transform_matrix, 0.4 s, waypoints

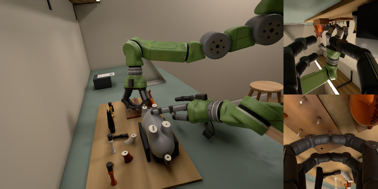R 596 -358 30, 16 20 -97, -78 62 0, 0, tips 19 -8 130, 18 7 130, -18 5 130, -18 -6 130. L 494 -216 79, 37 -90 -22, 93 37 7, 21, tips 18 4 145, 18 -33 147, -18 -33 146, -18 106 125. Base. Camera 733 260 359, -24 -89 -38, -94 31 -12
right matrix: -0.602 -0.782 0.160 0.596 -0.756 0.623 0.202 -0.358 -0.258 0.001 -0.966 0.030; gripper: 0.000; thumb: 0.019 -0.008 0.130; index: 0.018 0.007 0.130; middle: -0.018 0.005 0.130; ring: -0.018 -0.006 0.130
left matrix: -0.013 0.927 0.374 0.494 0.231 0.366 -0.901 -0.216 -0.973 0.074 -0.219 0.079; gripper: 0.021; thumb: 0.018 0.004 0.145; index: 0.018 -0.033 0.147; middle: -0.018 -0.033 0.146; ring: -0.018 0.106 0.125
base: 0.000 0.000 0.000

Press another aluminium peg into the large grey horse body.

right matrix: -0.602 -0.783 0.159 0.597 -0.756 0.622 0.202 -0.359 -0.257 0.002 -0.966 0.051; thumb: 0.019 0.000 0.125; index: 0.018 -0.006 0.122; middle: -0.018 -0.007 0.122; ring: -0.018 0.007 0.121
left matrix: -0.085 0.929 0.360 0.492 0.211 0.370 -0.905 -0.215 -0.974 -0.001 -0.227 0.067; gripper: 0.022; thumb: 0.018 0.005 0.145; middle: -0.018 -0.033 0.147
